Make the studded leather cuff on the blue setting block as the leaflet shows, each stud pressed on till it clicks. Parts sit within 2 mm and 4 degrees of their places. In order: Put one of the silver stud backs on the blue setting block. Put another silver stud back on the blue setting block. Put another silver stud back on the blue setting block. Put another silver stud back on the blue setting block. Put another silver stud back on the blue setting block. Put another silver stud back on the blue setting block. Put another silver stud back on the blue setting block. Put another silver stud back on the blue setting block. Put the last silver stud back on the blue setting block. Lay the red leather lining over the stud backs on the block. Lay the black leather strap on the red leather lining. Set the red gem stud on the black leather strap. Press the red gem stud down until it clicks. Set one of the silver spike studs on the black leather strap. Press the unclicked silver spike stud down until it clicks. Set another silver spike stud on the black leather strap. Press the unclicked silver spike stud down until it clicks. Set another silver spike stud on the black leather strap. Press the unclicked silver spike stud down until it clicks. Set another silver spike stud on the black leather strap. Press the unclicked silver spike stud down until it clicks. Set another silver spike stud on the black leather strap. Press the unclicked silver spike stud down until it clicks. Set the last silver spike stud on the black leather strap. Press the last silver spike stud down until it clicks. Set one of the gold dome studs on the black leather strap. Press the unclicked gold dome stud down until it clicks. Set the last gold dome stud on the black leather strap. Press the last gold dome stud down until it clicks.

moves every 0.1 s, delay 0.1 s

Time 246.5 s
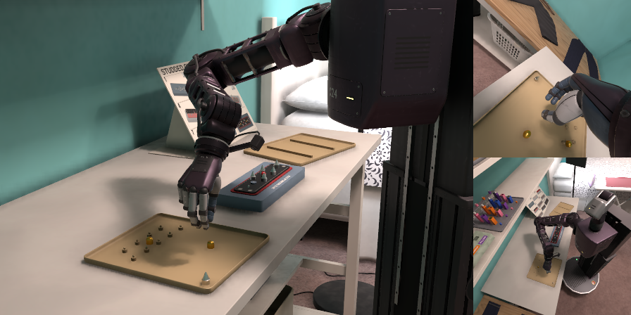C516 R484597491500600501458501409018t512524604i520555606m505555605r491533555l482532550e481544578

R502510453500508500500e494519450
R502515465500505501500e500518463
R501517480499503501500e503513480
R501516491e504510492
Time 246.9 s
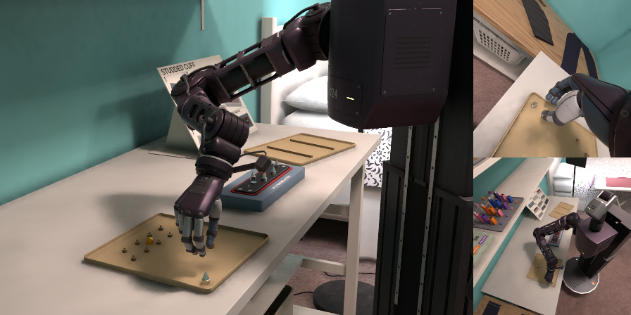C516 R484602470500600501447501415020t512523604i520555606m505556605r491533555l482532550e477554555

R501510498
hold
hold
hold
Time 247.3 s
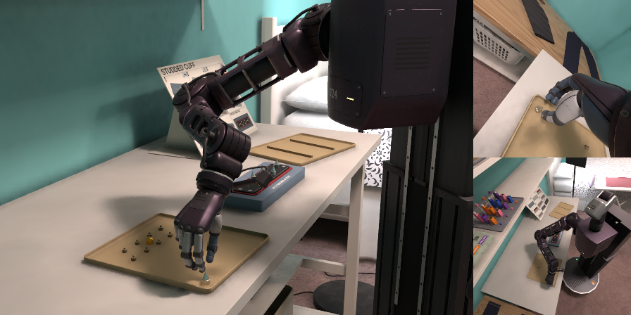C516 R484605469500600500447500415020t512523604i520555606m505556605r491533555l482532550e478555554

hold
hold
hold
R502500500
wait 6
R501503498
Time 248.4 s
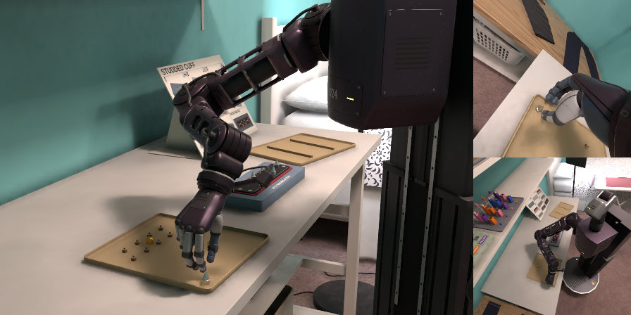C516 R485605470500600500447500415020t512523604i520555606m505556605r491533555l482532550e478555555

R502507498
R502511498501500500500
R502513499
R502513499
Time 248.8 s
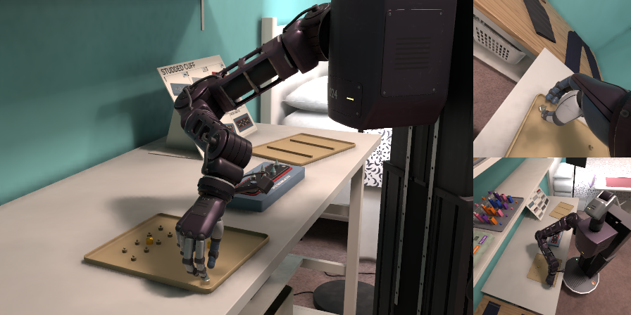C516 R485609469500600501447501415020t512523604i520555606m505556605r491533555l482532550e479557554

R501510499
R500506500
R501502500
hold
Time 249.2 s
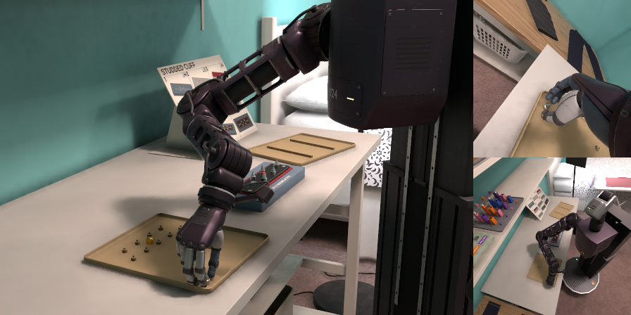C516 R485612469500600501447501415020t512523604i520555606m505556605r491533555l482532550e480559554

Rt500504500i500494500m500495500
hold
Rt500504500i500494499m500495500
Rt500504500i500496499m500495500
Ri500498500
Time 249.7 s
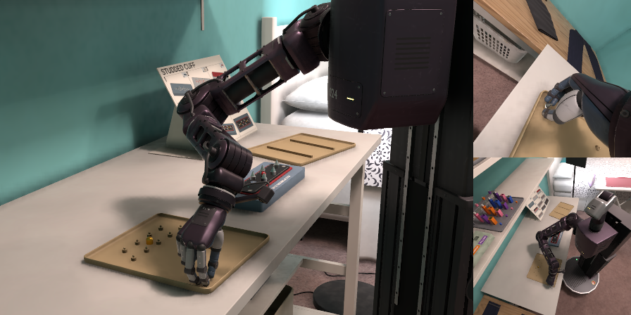C516 R485612469500600501447501415011t512527604i520550606m505551605r491533555l482532550e480559554

Rt500499500i499500500m500499500
Rt501504498i499498499m500498498l500500499
Rt501507498i499497499m500497498r500500497l501500498
Rm500498499
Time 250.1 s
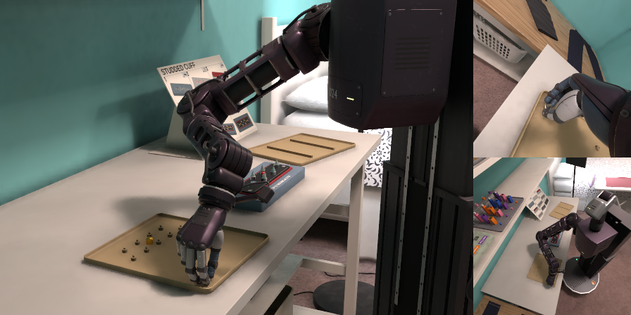C516 R485612469500600501447501415008t513527604i520548605m505549605r491533555l482533550e480559554

Ri500497499l501500498
Ri500496499m499497499r500500498l501500498
Rr500500498
Ri499496499r500500498l500500498
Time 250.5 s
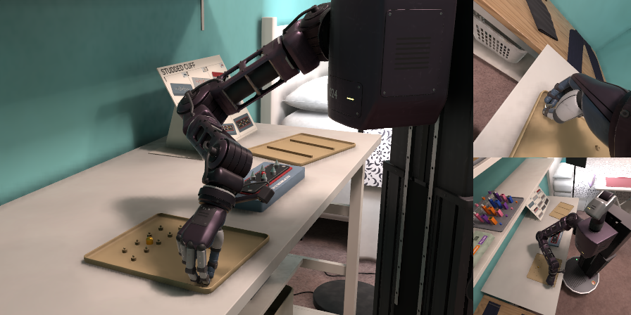C516 R485612469500600501447501415007t513528604i520548605m505549605r492533552l483533547e480559554

hold
R501497499
R501490499t500504499i499498499m501498499r500501499l500501499
R500479502
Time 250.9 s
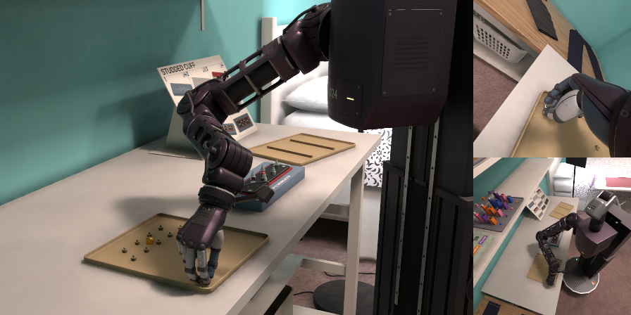C516 R485612469500600501447501415007t513528604i520548605m505548605r492533550l482533545e480558554

R500466506500499500500m500498500l500501500
R500462516500497500500r500501500
R499468530500494500500t500505498i500497499e493472533
R499480543500492500500t500506498m500498499e500472547
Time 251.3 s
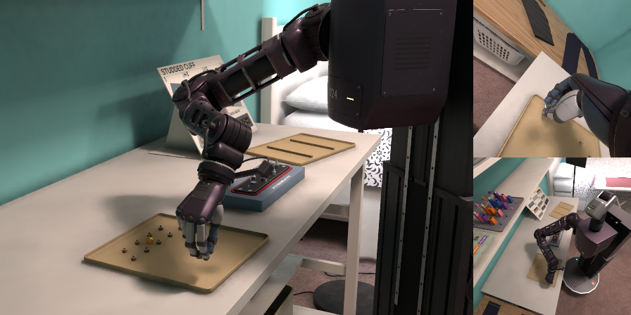C516 R485598474500600500449500414007t513528604i520548605m505548605r492534550l482534545e477550562

R499492551500490500500t500507498i500496499m500497498r500501499l500501499
R499500555500489500500
R498503556500489500500
R499503557500489499500i499497499m500497499r500500499
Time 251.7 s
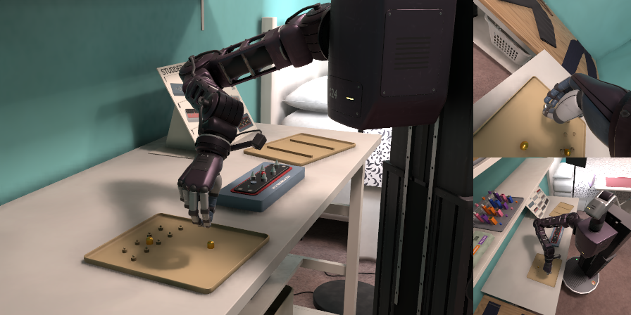C516 R484595496499600500462499407007t512529604i520547605m505548605r492535549l482535544e484540586

R502503556500490499500
R505502555501490500500
R508501556501489500500
R512500555501488500500
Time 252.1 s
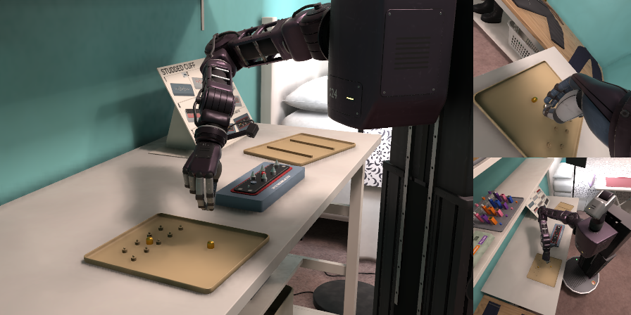C516 R485596516500600500475500403007t512529604i520547605m505548605r492535548l482535544e495531602

R515499554500489500500
R519498553500489499500
R522498552501489499500
R523498551501489499500
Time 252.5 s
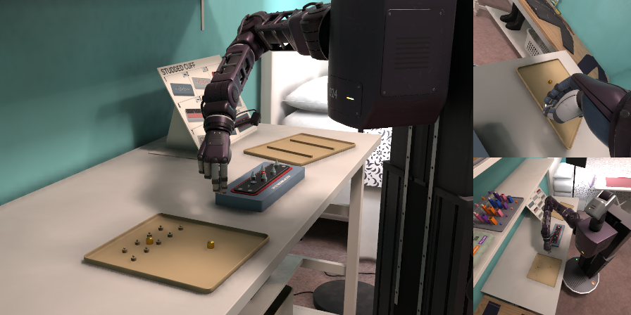C516 R493595542500600499492499400007t512529604i520547605m505548605r492535548l482535544e521518618

R523498550501489499500e548484512
R523499548500489499500
R522503545500489499500
R517507535501492499500
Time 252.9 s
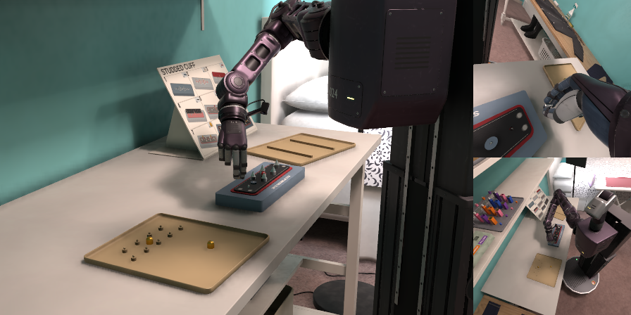C516 R502595563499600499507499400007t512529604i520547605m505548605r492535548l482535544e540512621

R510511520501495499500
R504510509
R501506502
hold
